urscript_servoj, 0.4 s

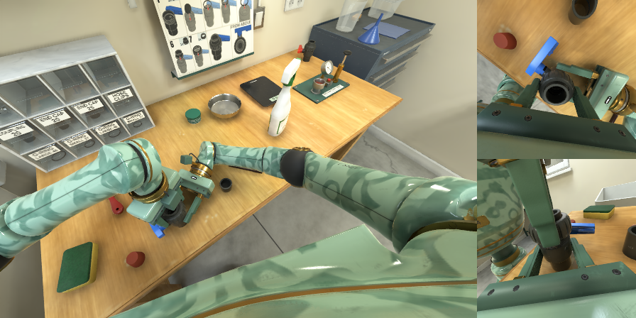R joints 56 3 -79 50 -79 106 -142, 332 94 43, -76 63 -15, 64 77 -1, 53. L joints 59 30 -70 128 117 -139 -167, 328 97 91, 0 0 -100, 79 -62 0, 63. Torso joints 356. Base. Head -17 54. Camera 129 -21 532, 56 -17 -81, -30 -96 0
servoj([0.9720, 0.0440, -1.3799, 0.8735, -1.3821, 1.8469, -2.4777]) # right
rq_move(131) # right
servoj([1.0218, 0.5197, -1.2133, 2.2257, 2.0412, -2.4281, -2.9183]) # left
rq_move(108) # left
set_torso([0.356])
set_base([0.000, 0.000, 0.0000])
set_head([-0.3007, 0.9490])

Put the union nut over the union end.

servoj([0.9714, 0.0446, -1.3803, 0.8750, -1.3828, 1.8467, -2.4801]) # right
rq_move(163) # right
servoj([1.0814, 0.5411, -1.2795, 2.2254, 1.9939, -2.3189, -2.5314]) # left
rq_move(80) # left
